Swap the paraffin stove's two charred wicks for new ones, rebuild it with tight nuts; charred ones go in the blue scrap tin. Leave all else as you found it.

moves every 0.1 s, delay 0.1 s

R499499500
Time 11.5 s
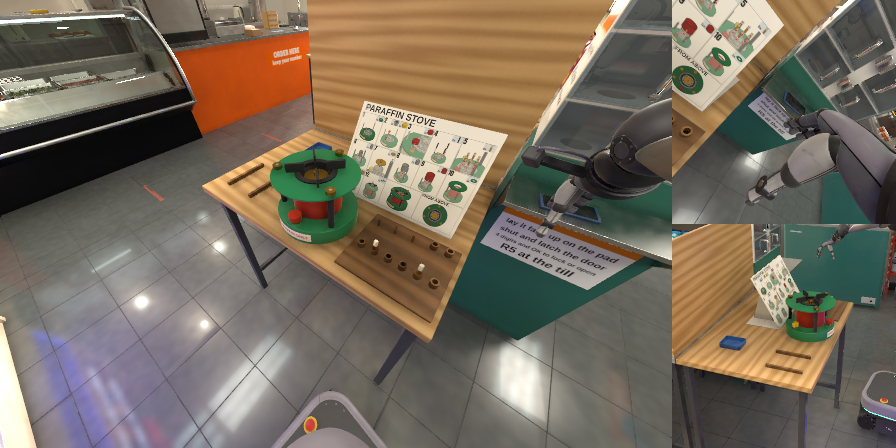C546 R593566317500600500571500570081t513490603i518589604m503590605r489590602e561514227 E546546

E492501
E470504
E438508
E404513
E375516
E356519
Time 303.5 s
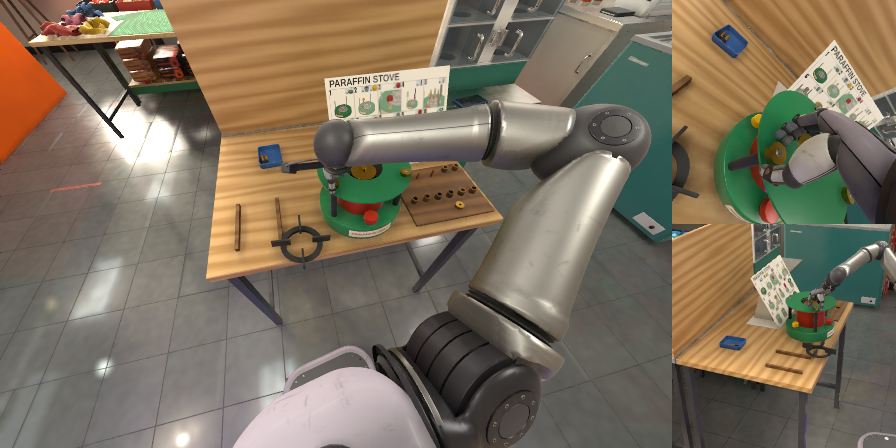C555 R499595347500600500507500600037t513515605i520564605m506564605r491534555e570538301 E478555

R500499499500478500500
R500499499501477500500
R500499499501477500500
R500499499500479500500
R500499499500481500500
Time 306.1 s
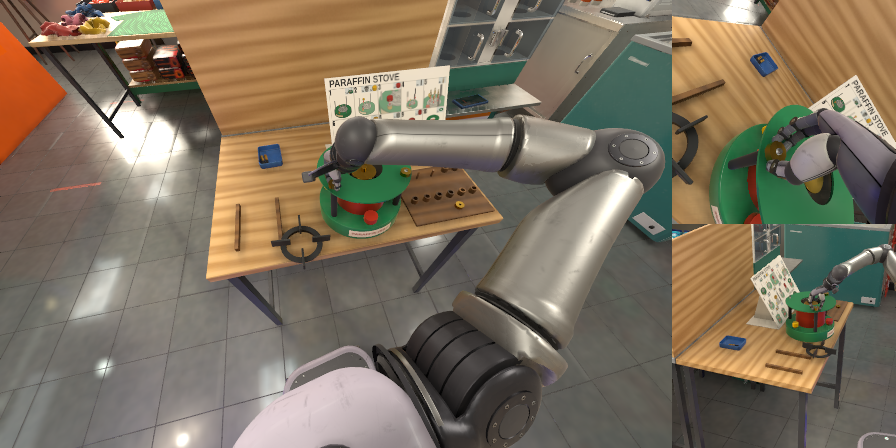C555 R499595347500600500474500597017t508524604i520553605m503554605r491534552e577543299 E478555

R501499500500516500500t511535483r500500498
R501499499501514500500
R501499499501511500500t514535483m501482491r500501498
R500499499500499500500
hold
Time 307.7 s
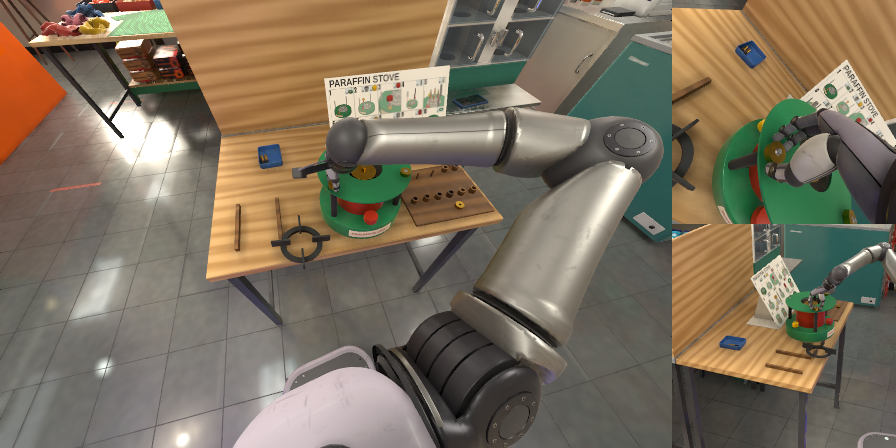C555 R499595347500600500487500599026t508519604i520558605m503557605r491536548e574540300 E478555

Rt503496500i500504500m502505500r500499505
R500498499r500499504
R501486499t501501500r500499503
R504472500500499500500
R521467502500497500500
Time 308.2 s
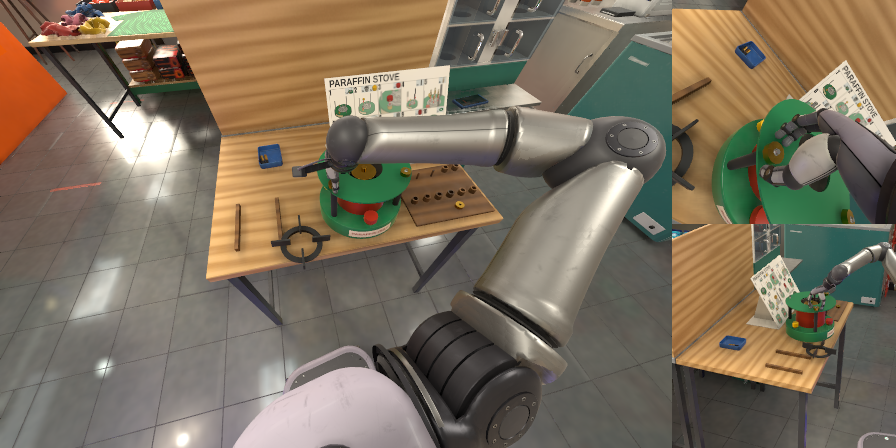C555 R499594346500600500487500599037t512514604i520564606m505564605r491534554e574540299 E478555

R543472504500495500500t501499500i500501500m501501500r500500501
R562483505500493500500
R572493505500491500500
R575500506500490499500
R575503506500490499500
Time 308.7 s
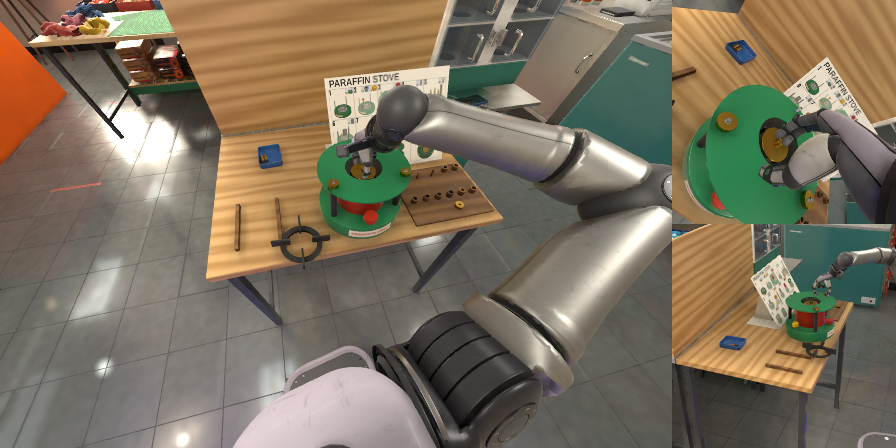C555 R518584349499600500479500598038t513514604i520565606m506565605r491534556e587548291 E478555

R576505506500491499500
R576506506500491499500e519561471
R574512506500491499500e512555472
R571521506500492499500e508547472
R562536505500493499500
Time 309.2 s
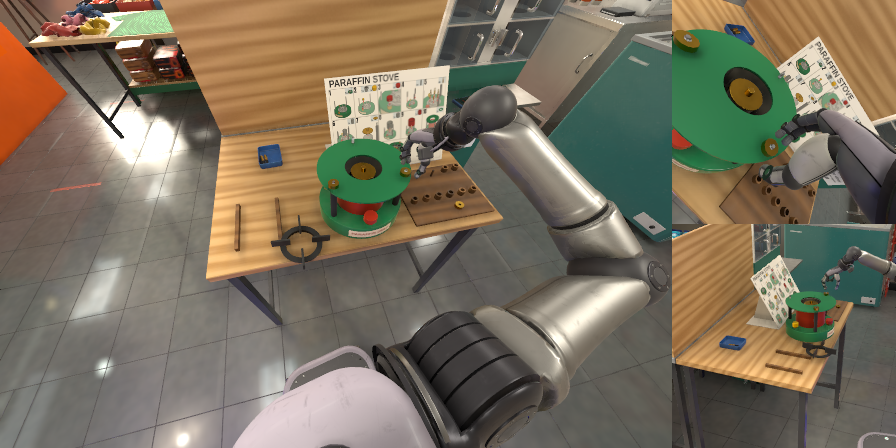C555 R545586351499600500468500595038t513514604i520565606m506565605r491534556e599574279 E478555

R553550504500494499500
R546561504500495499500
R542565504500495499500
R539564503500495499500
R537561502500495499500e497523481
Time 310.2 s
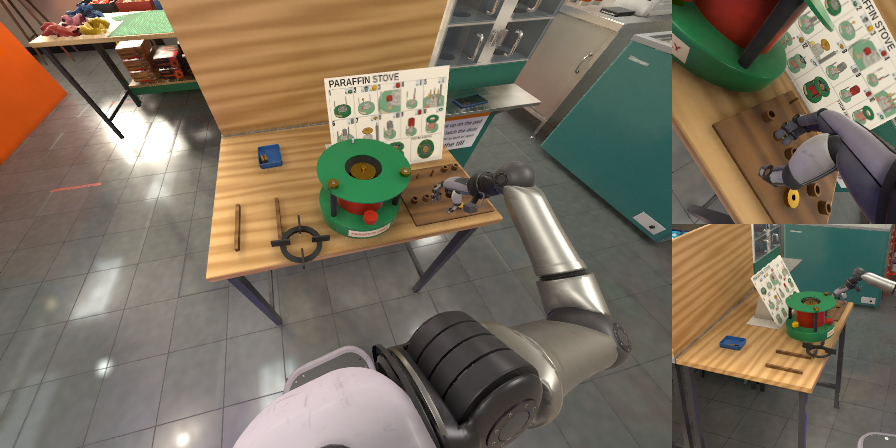C555 R579624354500600500455500589038t513514604i520565606m506565605r491534556e598597262 E478555

hold
hold
hold
hold
R499499500
R499499501
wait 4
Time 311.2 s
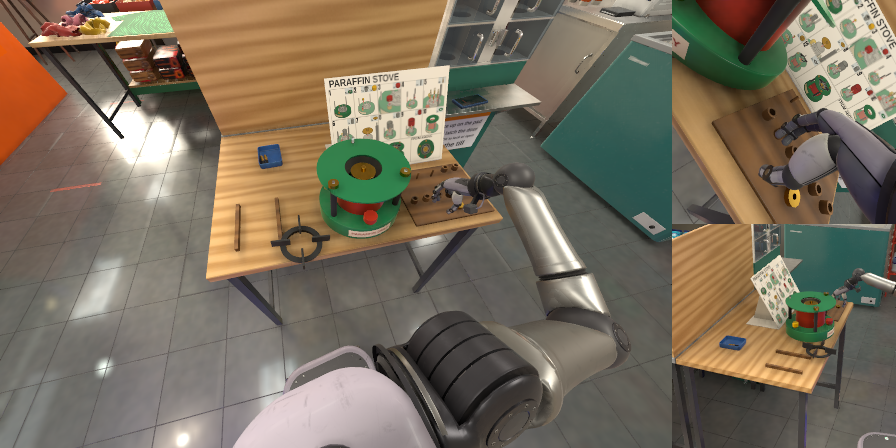C555 R579625354500600500455500589038t513514604i520565606m506565605r491534556e598597263 E478555

R504498502501505500500
R510497504501511500500
R517498507500517499500
R521498509500522499500
R523499511500525499500
R524499511500527500500
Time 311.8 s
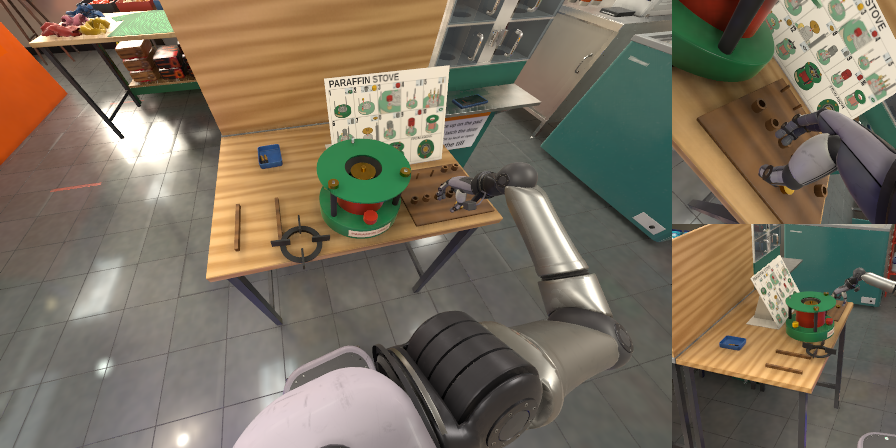C555 R583624356500600500466500594038t513514604i520565606m506565605r491534556e599596262 E478555

R525499511500527500500e500498505
R525499511501527500500
R524499511501526499500
R522499510501524499500
R518500508500520499500
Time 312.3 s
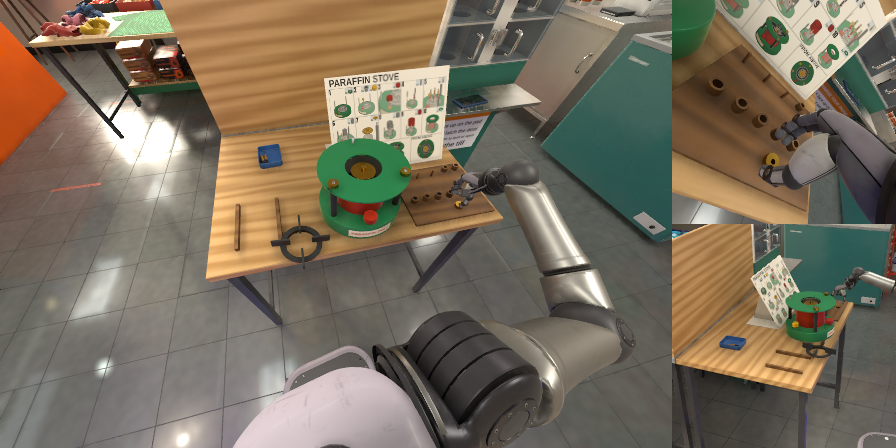C555 R593624360500600500505500600038t513514604i520565606m506565605r491534556e599595264 E478555

R513501506500515500500
R508500504
hold
hold
hold
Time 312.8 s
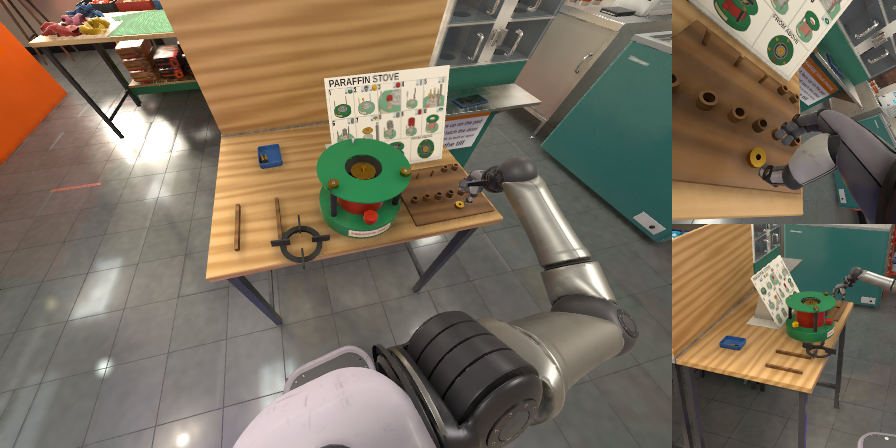C555 R599625363500600500524500597038t513514604i520565606m506565605r491534556e599593266 E478555

hold
R498509499
R498518499
R498524499e498507497
R499525500t500504500i500495500m500496500e498507498
R499521500t500505500m500495500e497508499
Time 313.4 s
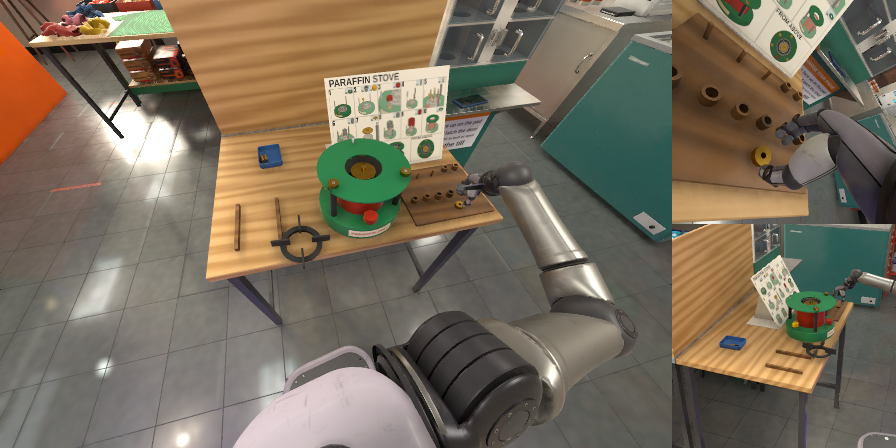C555 R599628363500600500524500597038t513514604i520565606m506565605r491534556e599593266 E478555

R499517500i500494500m500495500e499503499
Rt500504500i500494500m500495500e499502499
R499505499t500503500i500494500m500495500
Rt500503500i500494500m500495500
Rt500503500i500494500m500495500
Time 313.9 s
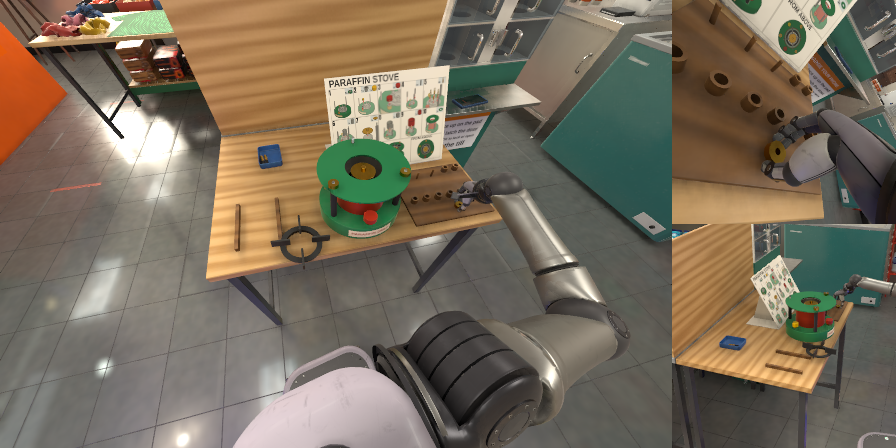C555 R599635363500600500524500597024t513520604i520556606m506557605r491534556e599595265 E478555

Rt500499500i500499500m500497500
Rt500506499i499497499m499498499r500500499
Rt501513497i499494498m499496498r500500497
Rt501519495i498491497m499493497
Rm500493497
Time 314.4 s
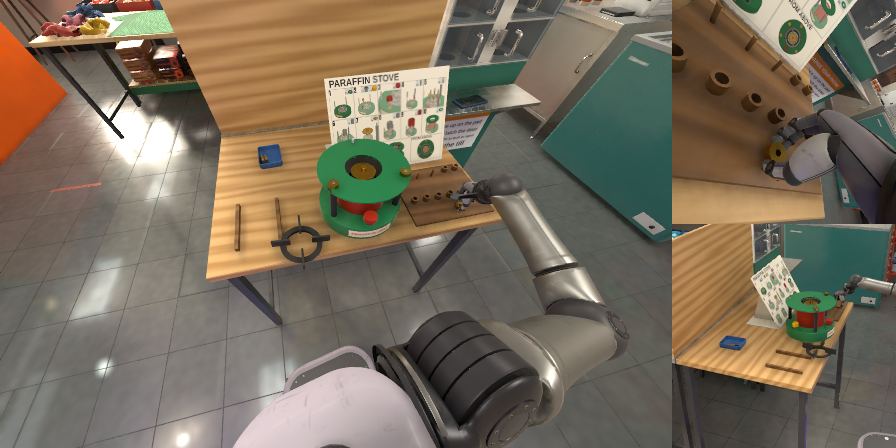C555 R599636363500600500524500597020t513521604i520553606m505554605r491534554e599595265 E478555

Rt501518495i498490497m500491497r500500498
R499497500t501519494i499489496m500490496r500500498
R499486500r500500498
R497471501r500500498
R490455503t502520494i498490497r500501498
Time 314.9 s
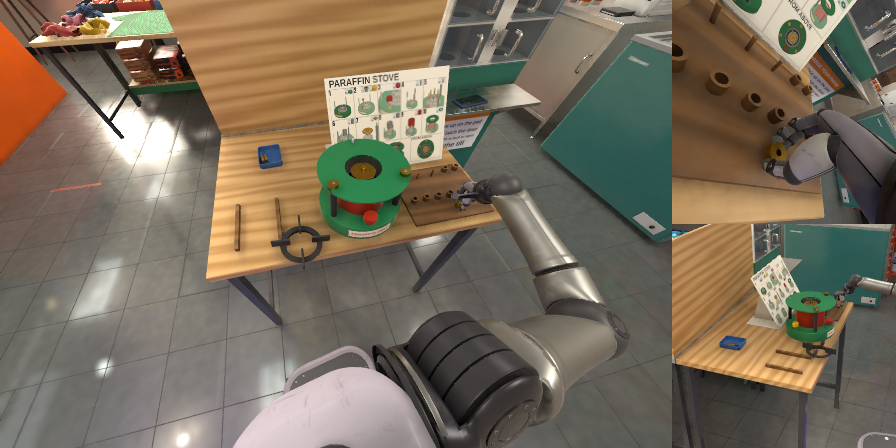C555 R599635363500600500524500597018t513522604i520552605m505554605r491534551e599595265 E478555

R480445506r500501498e502483514
R465445511500499499500e501478521
R453450515500498499500r500501498
R445456517
R442458518500497500500
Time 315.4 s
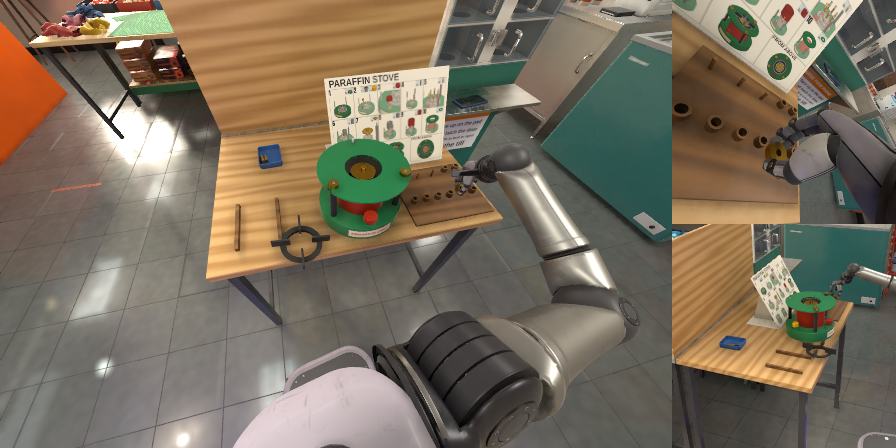C555 R590616366500600500523500597018t513522604i521551605m505554605r491535548e599588271 E478555

R441459518
R441459518500497500500
R441459518
R440460519500497500500
R438465519
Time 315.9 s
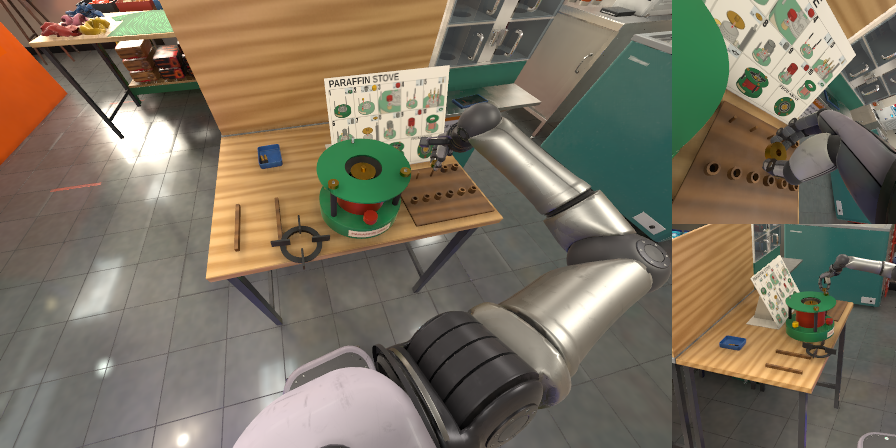C555 R568600373501600500520500598018t513522604i521551605m505554605r491536547e596568283 E478555

R435470520500497501500
R433477521500497501500
R431483521500497501500
R430487521500497500500
R430489521500497500500e447477531
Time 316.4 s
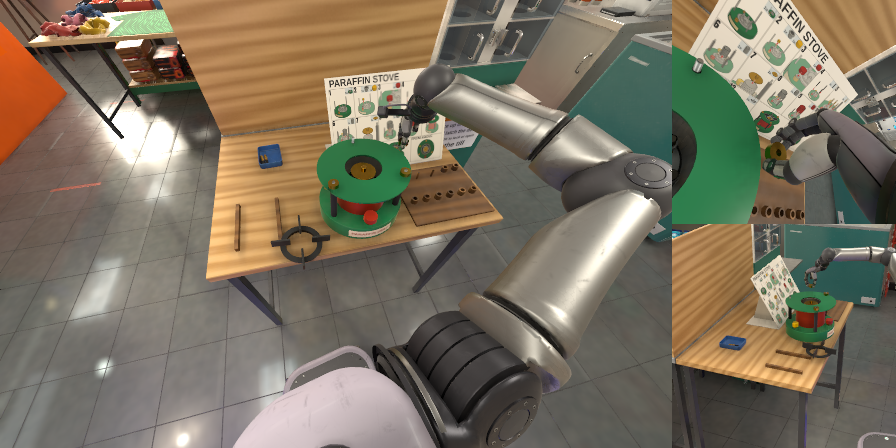C555 R543589381501600500517500599018t513522604i521551605m505554605r491536547e582546296 E478555

R433490521501497500500e447484529
R438492519e450491525
R450494515501498500500
R463496510
R478497505
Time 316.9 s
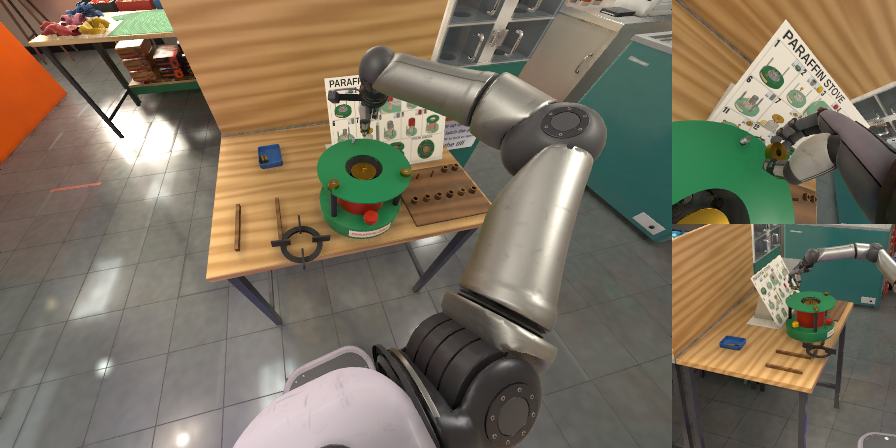C555 R520586389501600500514500599018t513522604i521551605m505554605r491536547e562539306 E478555

hold
R496498500
hold
hold
hold
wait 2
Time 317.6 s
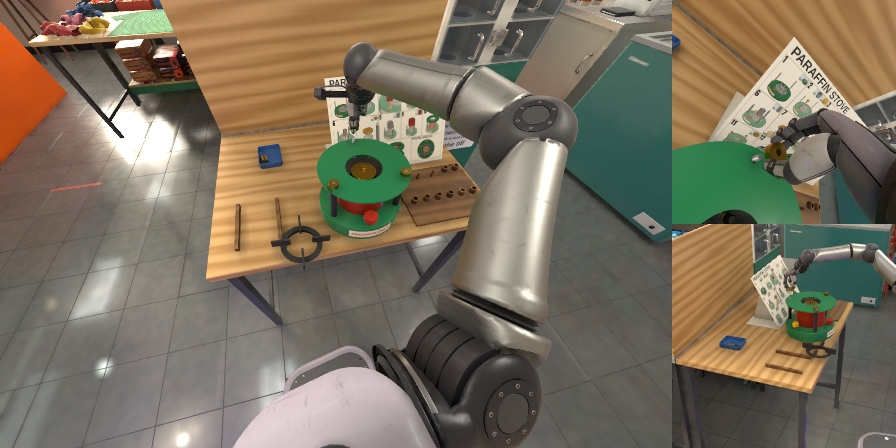C555 R513585391501600500513500599018t513522604i521551605m505554605r491536547e557539308 E478555

R500498498
hold
hold
R500499498
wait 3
R499500499
R499502499
R499504500
R498505500
R498506500
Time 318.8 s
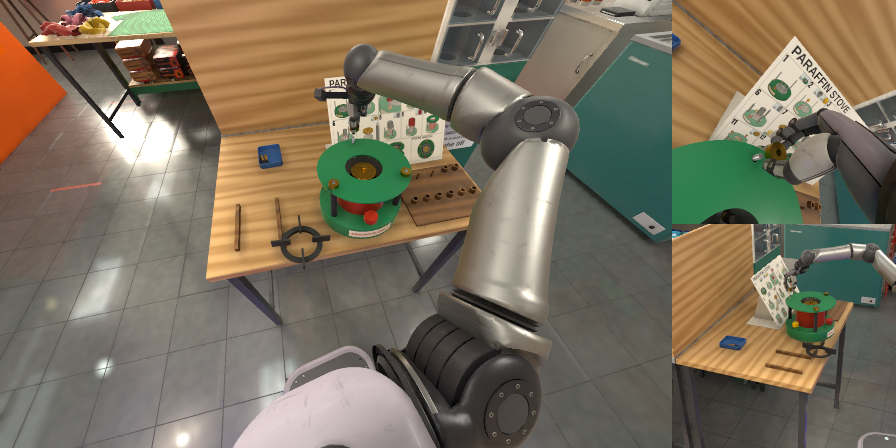C555 R513586391501600500513500599018t513522604i521551605m505554605r491536547e558539308 E478555

R499506499
R499506499
R500506499
R499506499
R499507499t503520493r500501500
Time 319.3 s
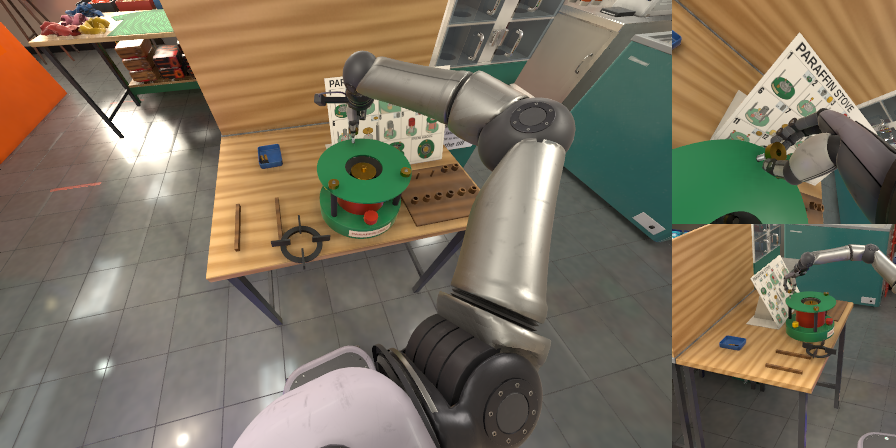C555 R513588391501600500513500599018t513522604i521551605m505554605r491536547e557540309 E478555

R499507499
R499507498
R500506498
R500506498i497489496
R500506499
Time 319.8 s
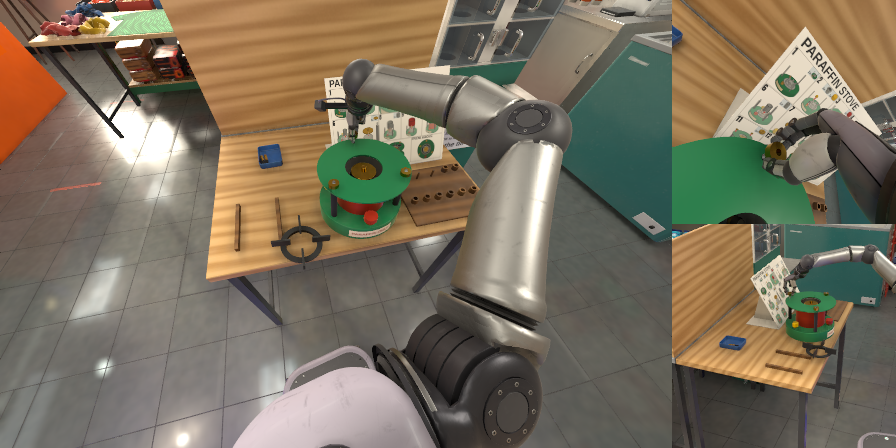C555 R513592391501600500513500599018t514522604i521552606m505554605r491536547e557540309 E478555

R499506499
R499505499
hold
hold
hold
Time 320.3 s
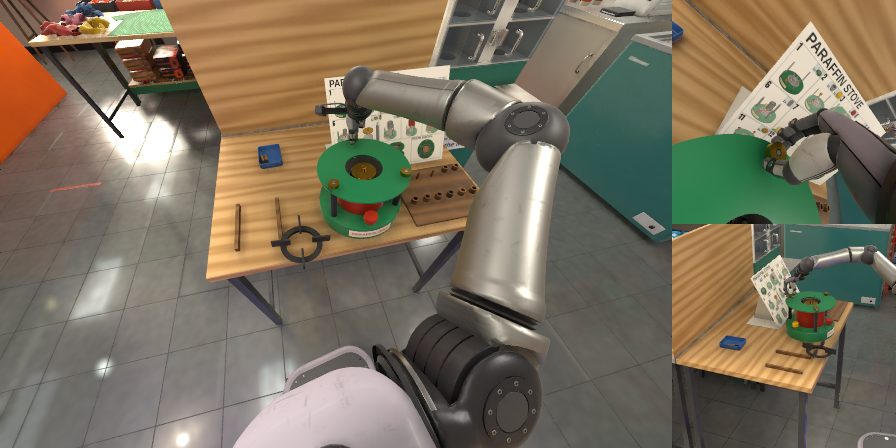C555 R513594391501600500513500599018t514522604i520552606m505554605r491536547e558541309 E478555

R497499507t501515496i499492497m500493497
R494499516t500505499i500497499m500498499
R493499520t500499500i500501500m500501500
R493500522t501501499i500505501m500504501
R498501521t501504499i500507501m500506501
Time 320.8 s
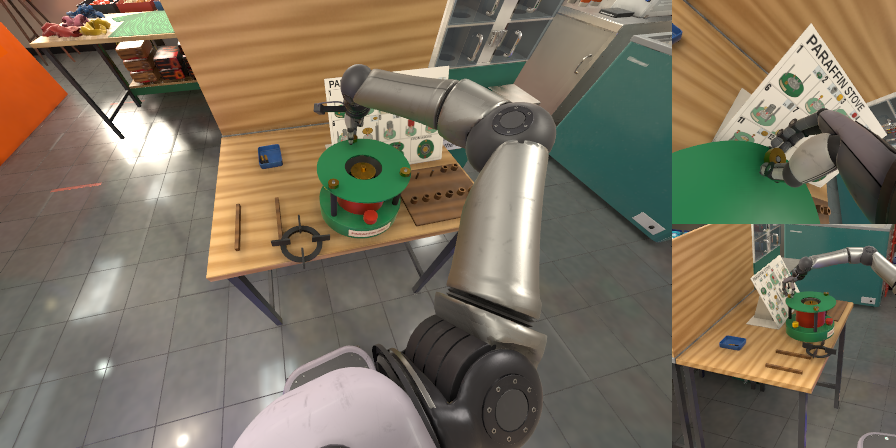C555 R512594394501600500513500599021t512517605i519549605m505551604r491536547e554542312 E478555

R504500517t499504499i500506500m500506500
R510499512t497499499i500511500m500509500r500499503
R514499507t495498500r500498505
R516499501500499500500t493498500r500498506
R517499496t491498500m500502500r500499505
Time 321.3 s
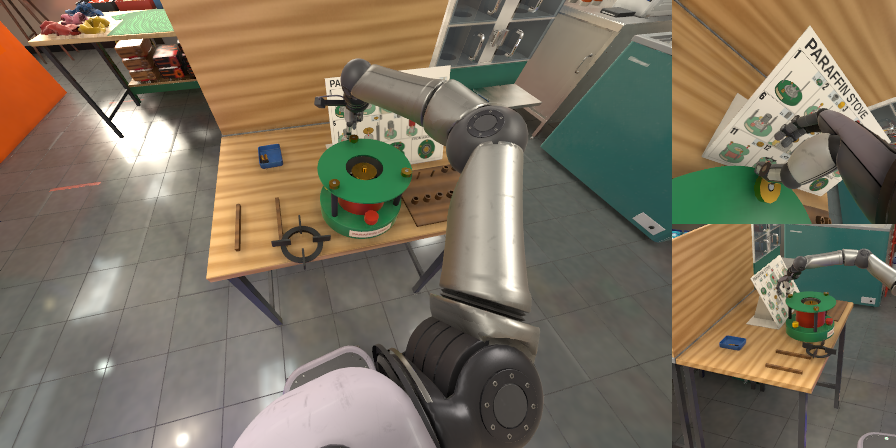C555 R512594400501600500513500599037t519513604i520563606m505563605r491535550e550544313 E478555

R516500490t489496500e519500495
R512500485t487492500e519499494
R505501482t487488500r500500501
R496500482t492485500
R489500486t497488500
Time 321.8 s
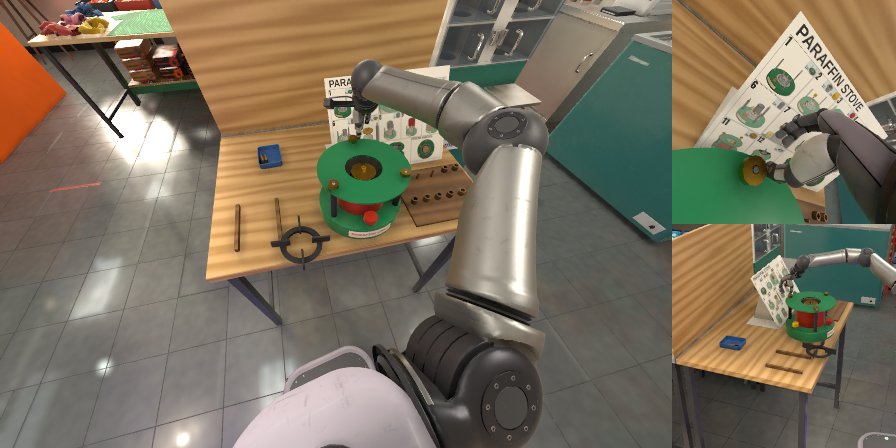C555 R517594398500600500513500599035t508517604i520565606m505565605r491534555e555544311 E478555

R487499492t504500501
R487500497t507505501
R487499502
R487499507t507506500
R489499512t508508500
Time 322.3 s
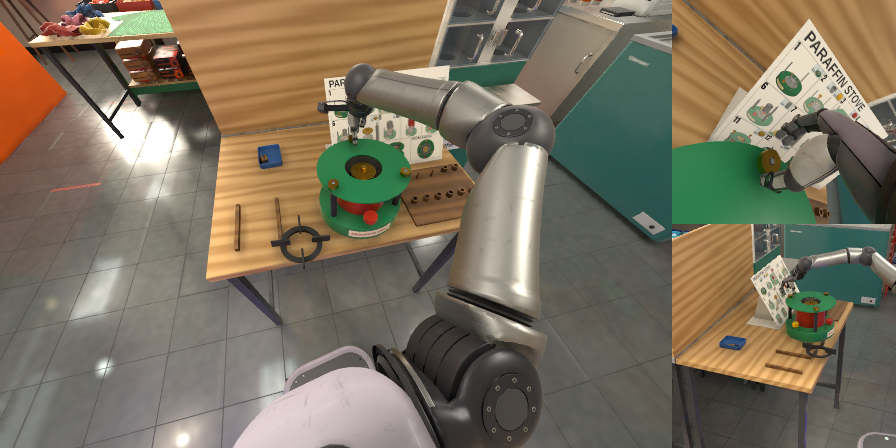C555 R513594395501600500512500599044t507508604i520565606m505565605r491534555e555543311 E478555

R495499515t508511500
R502500515t505514500
R509500512t501513499
R513500508t498511499
R515499502t496507499
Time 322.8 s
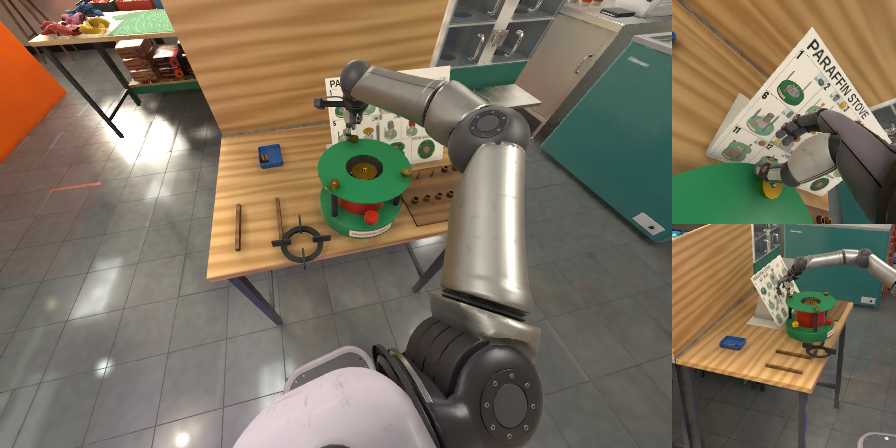C555 R512595400501600500512500599038t518515605i520565606m505565605r491534555e551544313 E478555

R516499496t494503500
R513499491t493499500
R509500486t493495500
R503500484t493492501
R497500484t495489501
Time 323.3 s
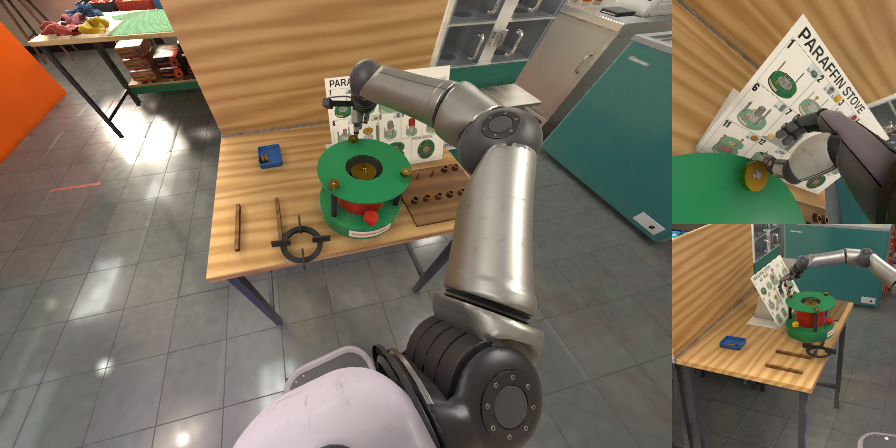C555 R517594399501600500512500599027t514525603i520565606m505565605r491534555e554544311 E478555

R491500486t498486502e505499498
R486499490t501486501
R483499495t503488501
R484499501t505492501
R486499507t508497501
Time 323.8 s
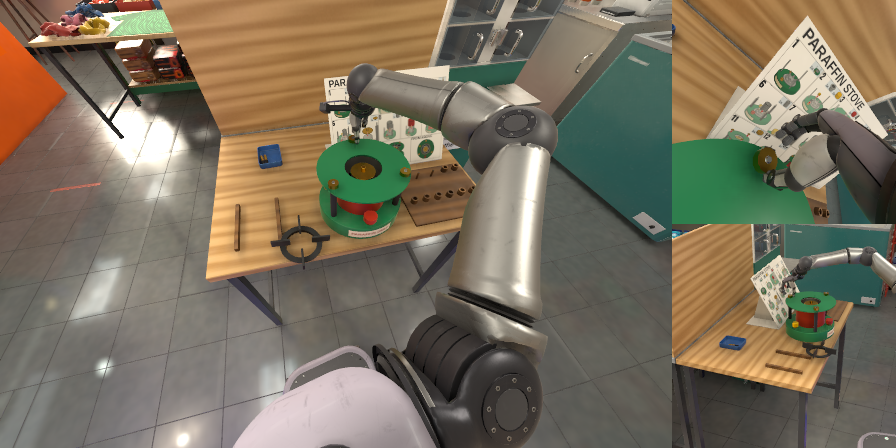C555 R515595395501600500512500599040t506513604i520565606m505565605r491534555e556543311 E478555

R490500511t509502501
R496500514t508505500
R502500514t506509500
R508499512t503511500
R512499508t499512500
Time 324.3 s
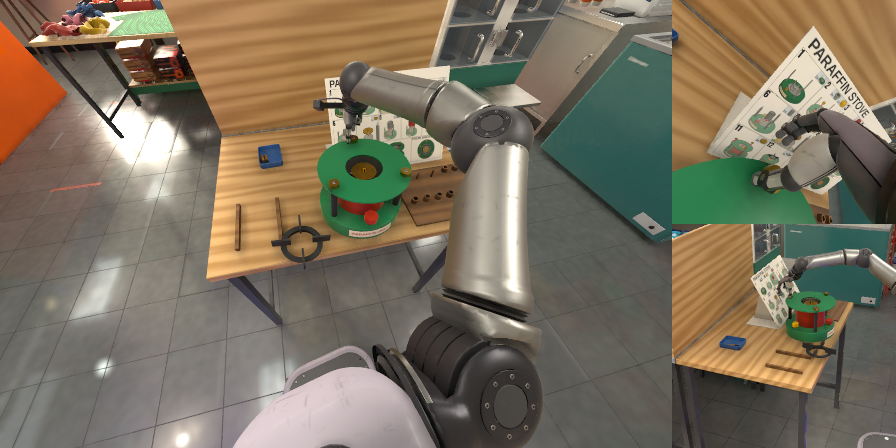C555 R511595399501600500512500599048t517504604i520565606m505565605r491534555e551544313 E478555

R515499503t496512499
R517500497t493510499
R515500492
R511500486t489500500
R504501484t489494501
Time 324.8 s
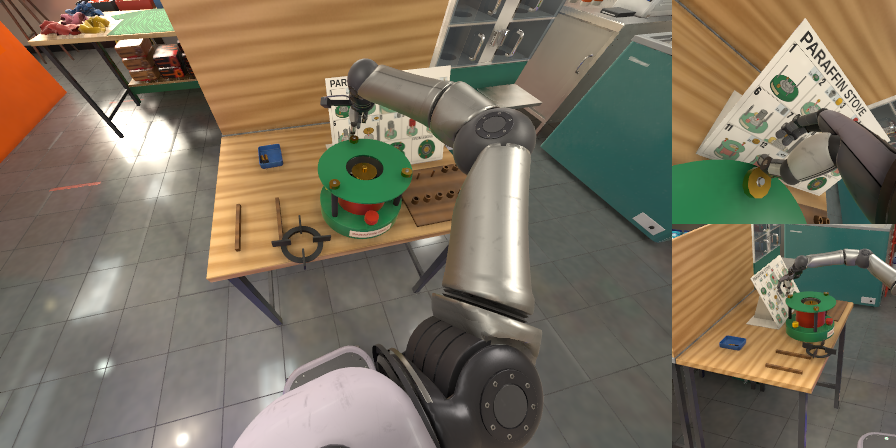C555 R515594400500600500512500599031t521521603i520565606m505565605r491534555e554544312 E478555

R498500483t490490502
R491500486t494487502
R487500489t498486502
R488500493t502488501
Rt506491501
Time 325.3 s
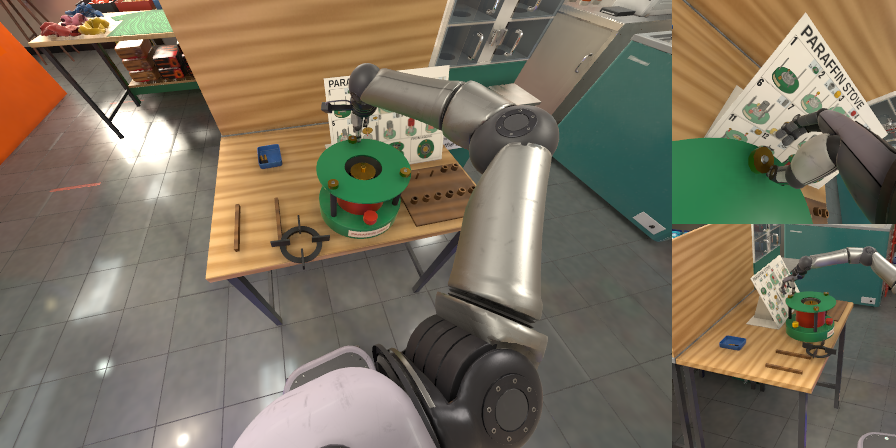C555 R516595396501600500512500599033t505519604i520565606m505565605r491534555e556543310 E478555

Rt508495501
Rt507499500
Rt505502500
Rt504503500
Rt503505500
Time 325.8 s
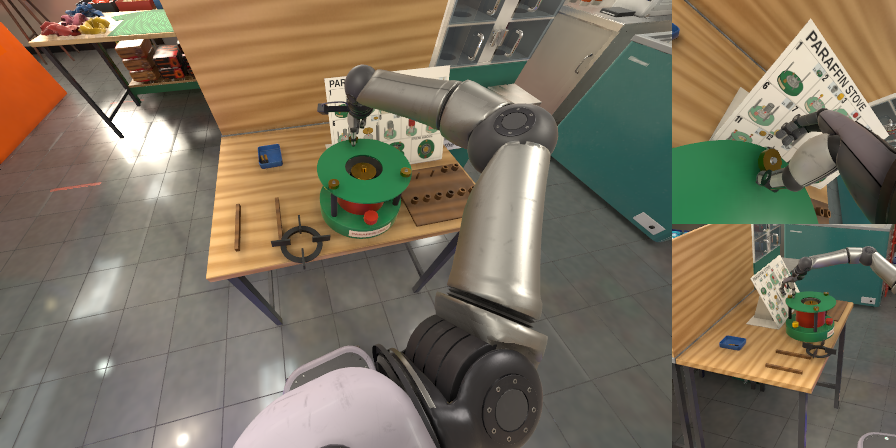C555 R514595395501600500512500599045t511507605i520565606m505565605r491534555e556542311 E478555

R498499500t503506500
R496499500t503507500
R494499501t503507500
R492499502t503508499
R492499504t503509499
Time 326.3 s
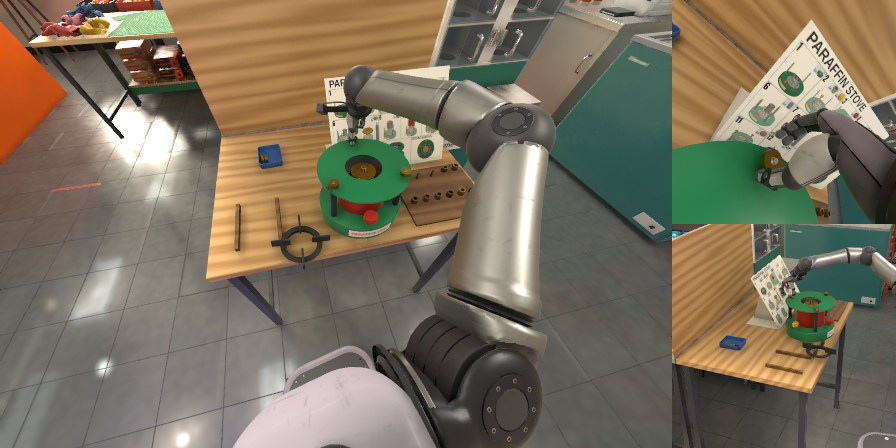C555 R513595395501600500512500599044t513509605i520565606m505565605r491534555e555542311 E478555

R493499505t502510499
R494499507
R496499507t500510499e494506504
R498499508
R500499508t498508499
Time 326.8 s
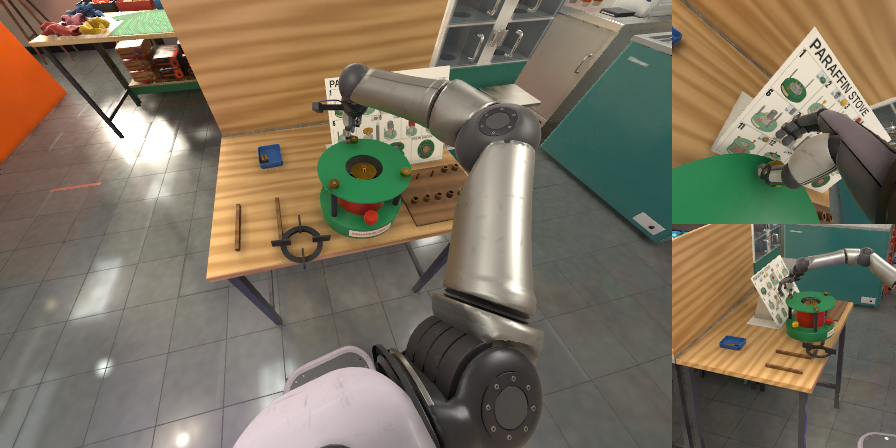C555 R511595397500600500512500599039t516514604i520565606m505565605r491534555e552543312 E478555

R502499508
R503499507t497505500
R504500506t496503500
R505500505t495500500
R506499504t496497500
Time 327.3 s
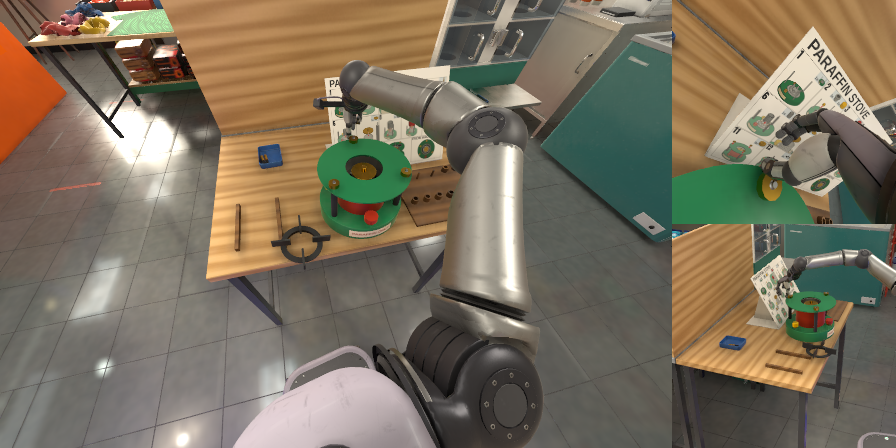C555 R511595400501600500512500599032t515521604i520565606m505565605r491534555e550545313 E478555

R507499503t496496500
R508499502t495495501
R508499501t495495501
R509499499t495494500
R509499497t495493500
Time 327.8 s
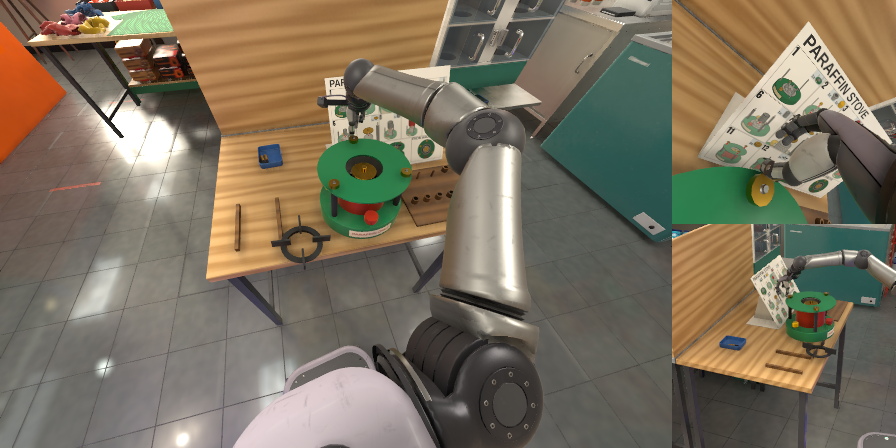C555 R513595401500600500512500599034t514519605i520565606m505565605r491534555e550545313 E478555

R508500495t495493500
R507500494t495492500
R506500492t496491500
R505499491t498490500
R503499490t499490500
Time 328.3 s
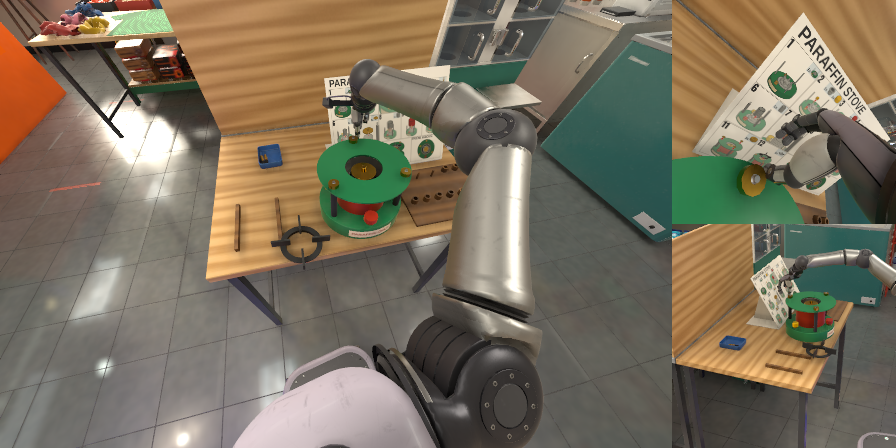C555 R517595400501600500512500599035t509517604i520565606m505565605r491534555e553545312 E478555

R502499490t500490500
R500499489t502490501
R499499491
R498499491t504498500
R496499492t505500500
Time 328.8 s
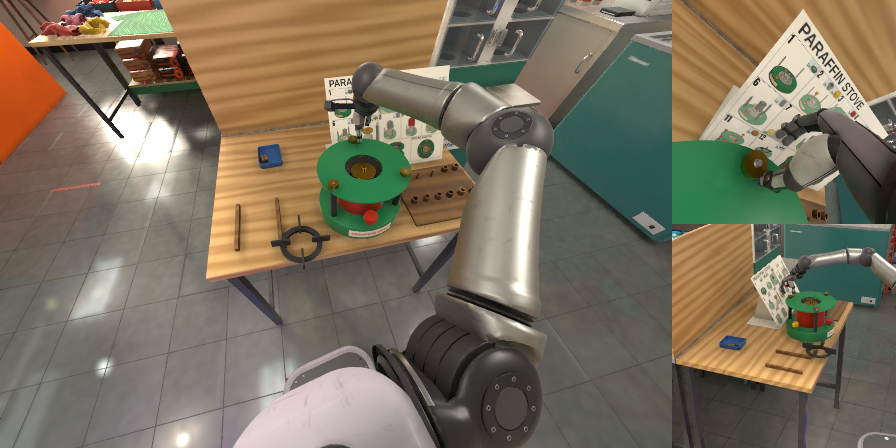C555 R517595397501600500512500599045t509507605i520565606m505565605r491534555e556544311 E478555

R495499492t504502500
R494499493t504504500
R493499494t503505500
R492499496t503505500
R491499497t504505500
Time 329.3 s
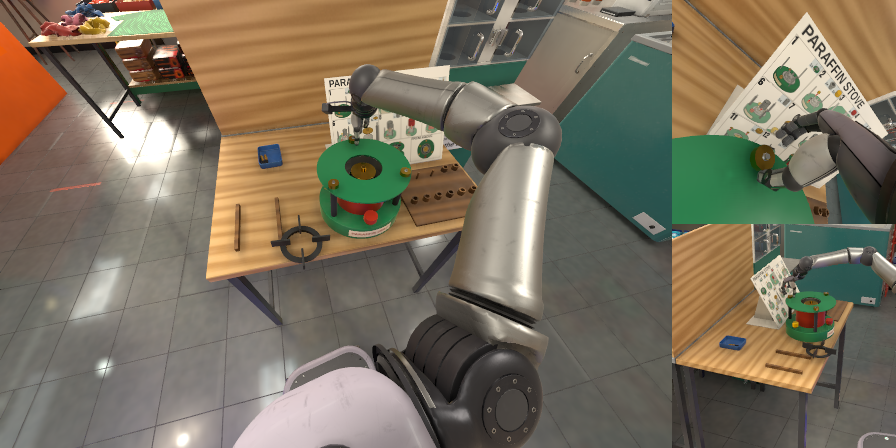C555 R516595395501600500512500599043t511509604i520565606m505565605r491534555e557543310 E478555

R490499498t505505500
R489499500
R488498501t507505501
R499499500500500500500t508505501
Rt510507500
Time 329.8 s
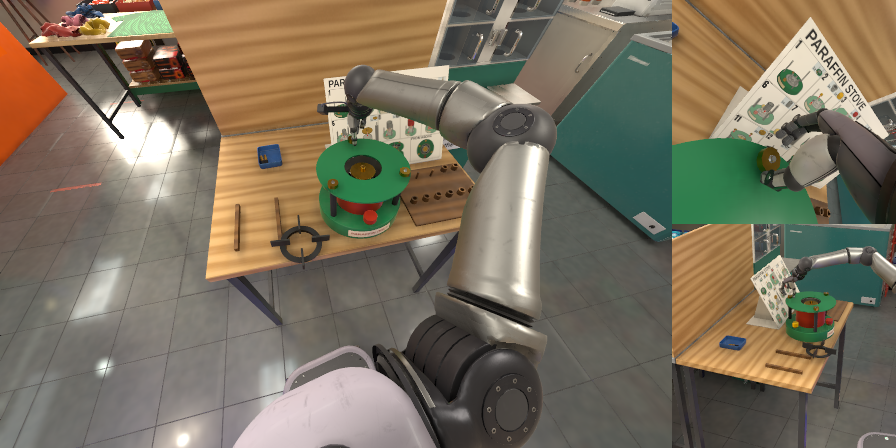C555 R513595395501600500512500599042t508510604i520565606m505565605r491534555e555542311 E478555

Rt511508500
Rt510508499
Rt509508499
Rt508509499
R497499500t508509499
R498499498501497500500
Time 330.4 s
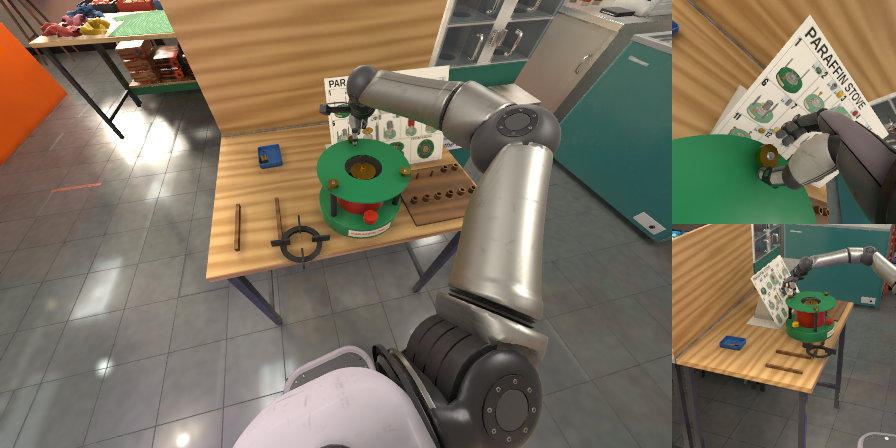C555 R515595394501600499512501599041t512512605i520565606m505565605r491534555e556542311 E478555

R499499495501494500500t508509499
R498499495501488500500t508509499
R496499495500483500500
R494498496500478501500t505506499
R493498497500476501500
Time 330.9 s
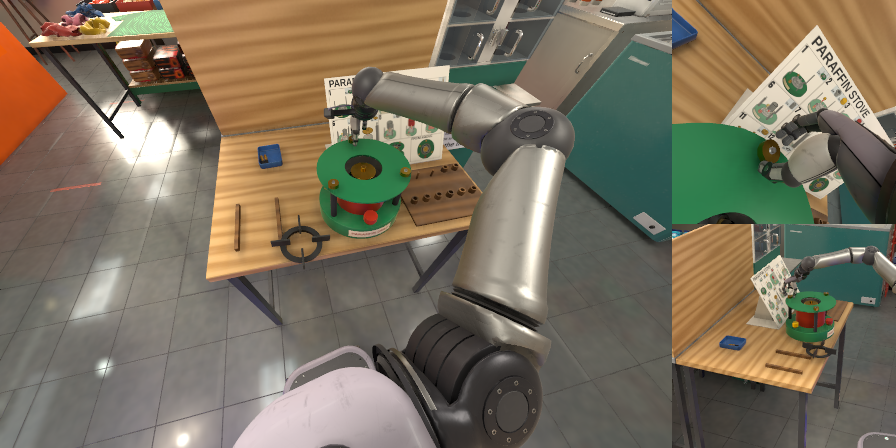C555 R515595393501600500498500600035t516517604i520565606m505565605r491534555e560543309 E478555

R493498497500476501500t502503500
R495499498500478501500
R496499498500482501500t498500500
R497499498501487500500t497499500
Rt496498500
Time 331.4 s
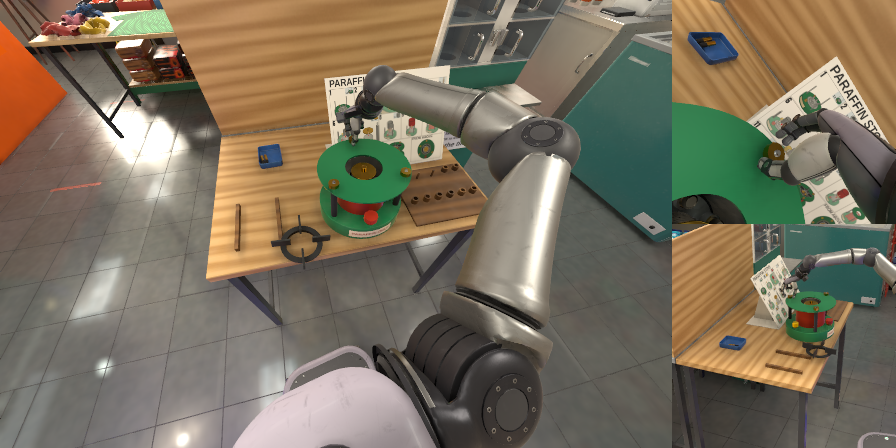C555 R513595392500600500469500595034t518519604i519565606m505565605r491534555e564545309 E478555

Rt496497500
R500500499500499500500t496497500
Rt497497500
hold
hold
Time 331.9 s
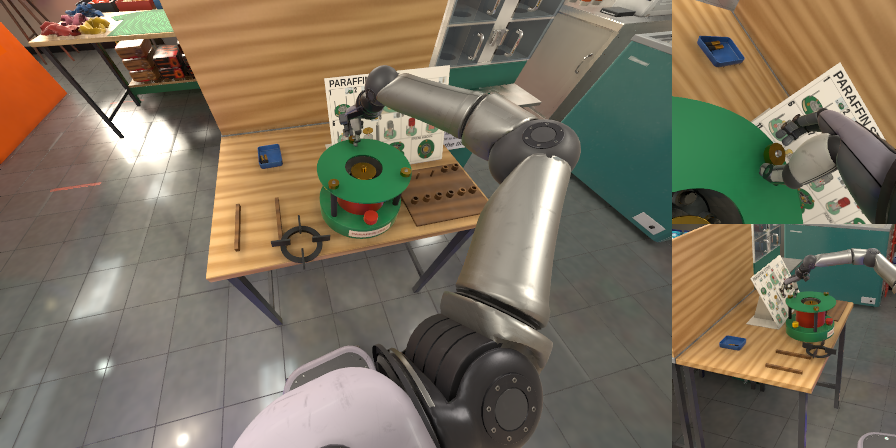C555 R513595392500600501465499594037t513515604i519565606m505565605r491534555e564546309 E478555

Rt500504500i500495500m500496500
R500498498m500495500
R501498497t500504500i500494500m500495500
Rt500504500i500494500m500495500
Ri500494500m500495500
Rt500503500i500494500m500495500
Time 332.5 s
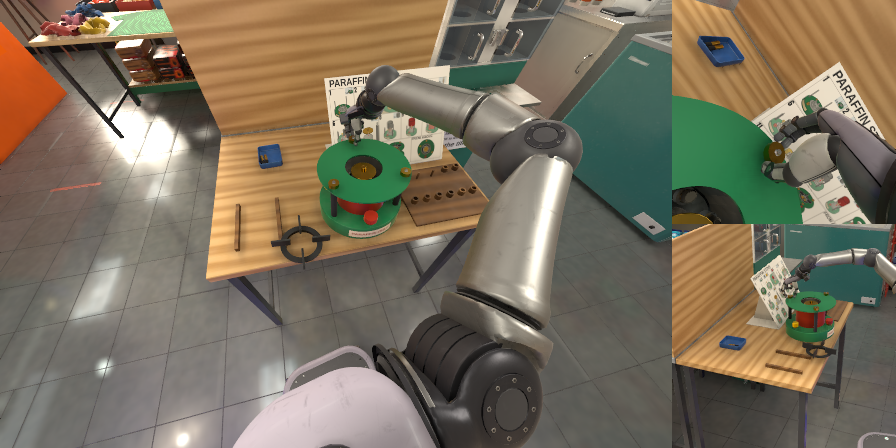C555 R513595391500600501465499594027t513519604i520558606m505559605r491534555e565546308 E478555

R499499498t500504500i500494500m500495500
R499499498500504500500t500499500i500499499m500495500
R499499498499509500500t501506499i500495498m500497499e498499500
R499499498499513500500t502520494i499488496m500492496r500500498
R499499498500515500500t504531487i497482493m499486492
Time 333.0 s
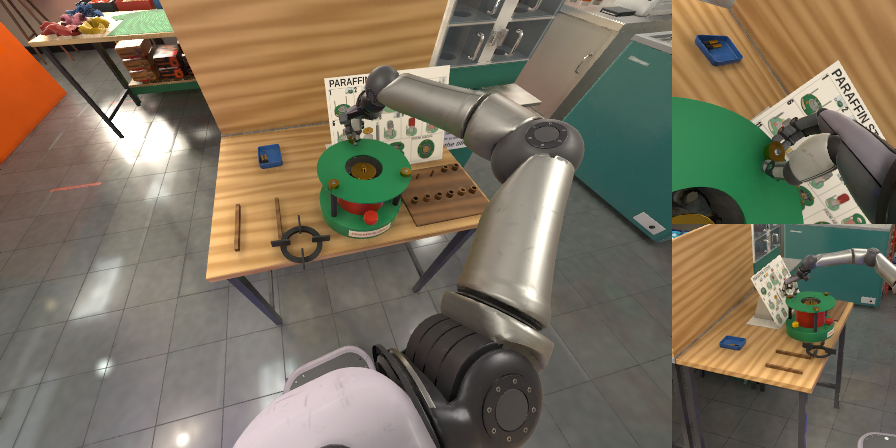C555 R513595391500600500468500595021t512521604i520555606m505554606r491534555e565546308 E478555

R499498498500516500500t505534485i497481493m499484492r500500498
R499498498500516500500t506531487r500500498
R500498499500516500500t507531486i497481493r500500498
R500498499500516500500t509533484i495481492m500484492r500500498
R499498498500516500500r500500498
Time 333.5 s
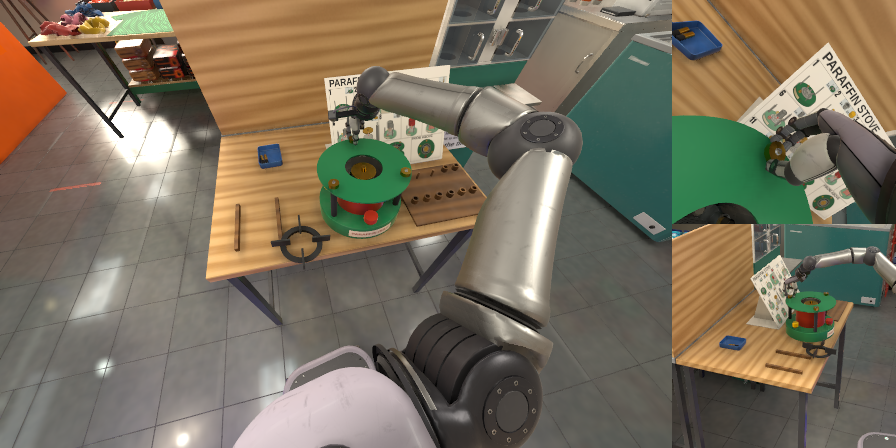C555 R513595391500600500488500599016t509523604i522552605m504553605r491534552e562543308 E478555

R500498498500516500500r500500498
R500498498500516500500
R500498498500516499500t510533484i499480492r500501498
R500498498500514499500e492498502
R500498498501510499500
